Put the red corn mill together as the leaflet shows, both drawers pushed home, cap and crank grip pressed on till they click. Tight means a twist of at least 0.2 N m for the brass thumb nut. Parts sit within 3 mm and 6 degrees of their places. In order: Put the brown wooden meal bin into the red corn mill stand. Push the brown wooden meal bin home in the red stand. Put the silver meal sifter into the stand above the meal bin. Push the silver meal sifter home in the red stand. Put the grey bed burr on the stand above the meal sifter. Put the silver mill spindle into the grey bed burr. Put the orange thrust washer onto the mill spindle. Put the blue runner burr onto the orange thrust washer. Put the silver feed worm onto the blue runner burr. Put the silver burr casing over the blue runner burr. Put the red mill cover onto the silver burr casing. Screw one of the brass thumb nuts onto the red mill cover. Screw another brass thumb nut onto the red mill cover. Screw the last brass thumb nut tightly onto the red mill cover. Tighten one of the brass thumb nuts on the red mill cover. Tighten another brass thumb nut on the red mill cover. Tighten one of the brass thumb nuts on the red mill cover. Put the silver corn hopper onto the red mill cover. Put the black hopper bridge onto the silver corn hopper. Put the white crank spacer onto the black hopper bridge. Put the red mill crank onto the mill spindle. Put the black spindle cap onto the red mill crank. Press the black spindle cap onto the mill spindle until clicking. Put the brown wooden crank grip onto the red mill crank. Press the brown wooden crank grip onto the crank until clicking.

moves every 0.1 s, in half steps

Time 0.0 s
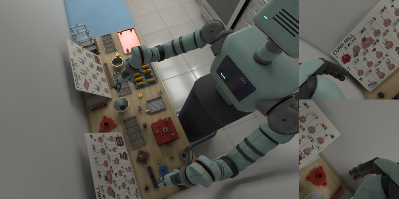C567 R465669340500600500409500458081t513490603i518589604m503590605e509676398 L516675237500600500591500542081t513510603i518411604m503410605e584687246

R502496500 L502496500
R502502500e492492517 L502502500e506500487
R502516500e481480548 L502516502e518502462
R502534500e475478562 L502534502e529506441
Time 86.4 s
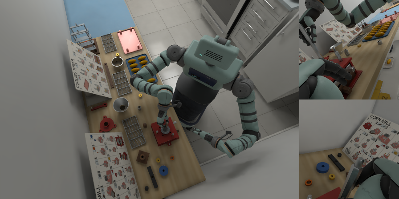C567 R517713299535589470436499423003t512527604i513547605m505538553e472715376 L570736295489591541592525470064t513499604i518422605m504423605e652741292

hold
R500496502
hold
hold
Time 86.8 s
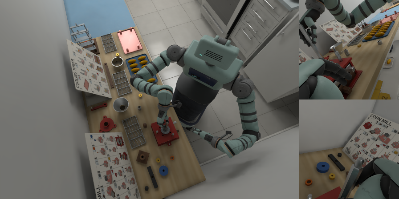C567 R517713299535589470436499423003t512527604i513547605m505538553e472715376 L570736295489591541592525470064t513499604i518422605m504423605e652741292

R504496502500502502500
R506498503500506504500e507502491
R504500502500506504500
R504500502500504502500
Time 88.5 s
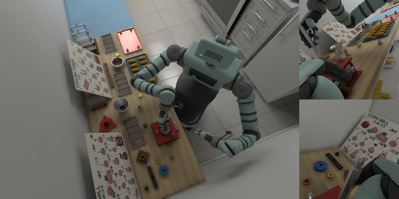C567 R518715299532589468433498426007t512524604i513550606m505538553e473715375 L570736295489591541592525470064t513499604i518422605m504423605e652741292

Rt500490500i499513500m500499503
Rt500494500m500499506
hold
Rm500500505
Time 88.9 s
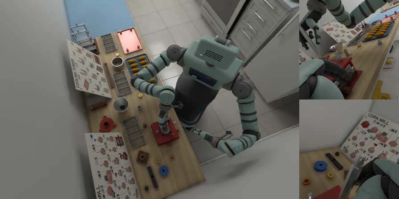C567 R518715299532589468433498426021t512516605i512562606m505537558e473716375 L570736295489591541592525470064t513499604i518422605m504423605e652741292

Rm500500504
Rm500500502
Rm500500502
Rm500500501
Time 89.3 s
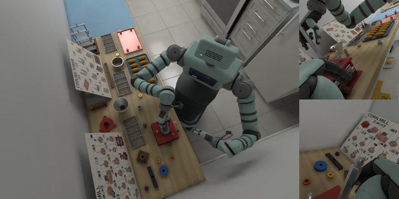C567 R518715299532589468433498426021t512516605i512563606m505536562e473716375 L570736295489591541592525470064t513499604i518422605m504423605e652741292

hold
hold
hold
hold
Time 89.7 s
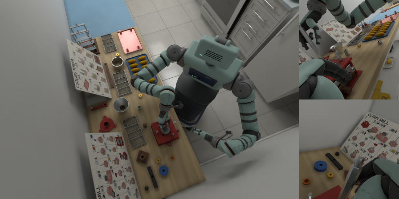C567 R518715299532589468433498426021t512516605i512563606m505536562e473716375 L570736295489591541592525470064t513499604i518422605m504423605e652741292

Lt500503500i499497500m500510499
Lt500507500i497493500m500527486
Lt500510499i496490499m501538467
Lt500509499i496492499m501529462
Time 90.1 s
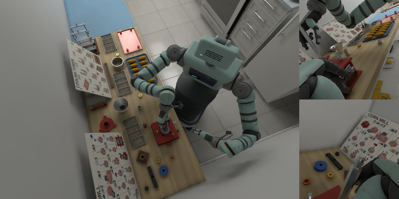C567 R518715299532589468433498426021t512516605i512563606m505536562e473716375 L570736295489591541592525470061t513505604i516415605m504450591e652741292

Lm501514475
hold
Lm501501495
Lm500500496
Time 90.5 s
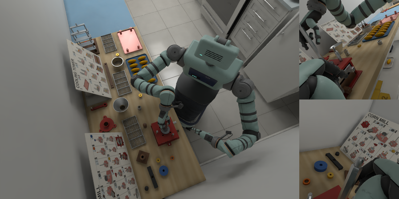C567 R518715299532589468433498426021t512516605i512563606m505536562e473716375 L570736295489591541592525470060t513511603i513413604m505463566e652741292

hold
R493494511 L492498495500496498500t500495501i500506501
R479488524 L482502482500490496500t500489501i500511501m500500499
R466480536 L468504466503484494500t500486501i500512500
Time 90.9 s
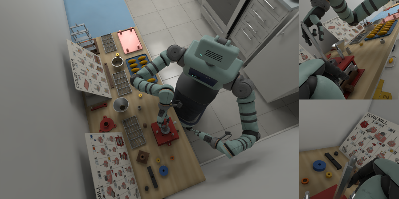C567 R516714301532589468433497426021t512516605i512563606m505536562e471715377 L569737293489591541594523473053t513506604i513419606m505463563e651741291

R459474546 L457506453503476492500t500487500
R455466557e470484551 L450510444501472490500t500488500i500507499
R456456570e467476561 L446512440501470488500t500498500i500501500
R455450578e468468569 L445510438501468490500t500493500i500509500m500500499
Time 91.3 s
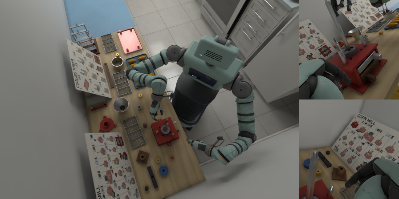C567 R506707313532589468433497426021t512516605i512563606m505536562e464711389 L558739280488590541598516493034t513492604i513429605m505463562e643738288

R455446582e472466575 L443510437501468490500t500498500i500503500m501500500
R455446582e477466580 L445510438501468490500t500496500i500505500
R455446582e483468583 L445510438501468490500t500499500i500502500m500500501
R457446578e489472577 L446510440501468490500t500491499i500511499m500500499
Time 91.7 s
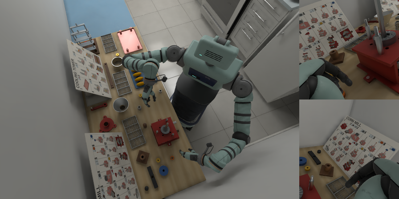C567 R495696331532589468433497426021t512516605i512563606m505536562e458703408 L545742266486590541598508516028t513489604i513434605m506463562e631735286

R462452572e496476570 L452510444501470490500t500499500i500501500m499500500
R469462559502500500500e500482554 L461508455501476492500t500495500i500504500
R479470542 L471504469501482494500t500502500i500495500m500500501
R487482525 L484502480
